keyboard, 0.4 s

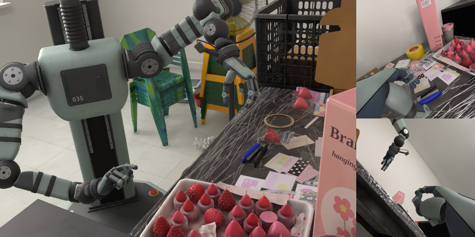R -178 630 842, 86 9 -51, 7 -100 -6, 0, tips 27 66 79, 24 92 102, 4 34 54, -8 32 49. L 116 421 883, -22 91 -35, -85 0 53, 47, tips 13 -10 104, 20 -69 105, 5 -69 105, -8 -34 55. Camera 1336, -4 46 89, 100 9 0

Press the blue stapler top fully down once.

esc
